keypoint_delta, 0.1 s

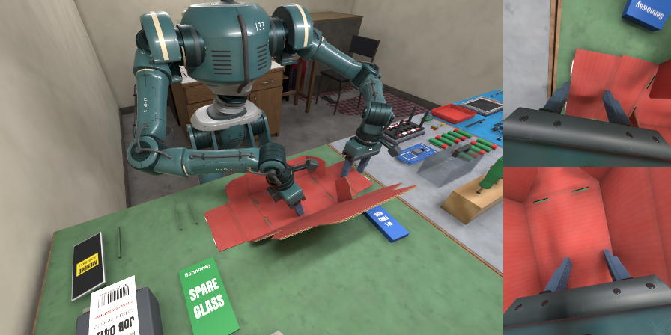R 116 510 442, 35 92 17, 44 0 -90, 60. L 332 502 570, -6 100 -3, -90 -7 -43, 62. Base. Camera 1330, -1 64 77, 100 1 0

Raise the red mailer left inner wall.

R501515501496499504500500496 L496482496493495499484502495 B500500500
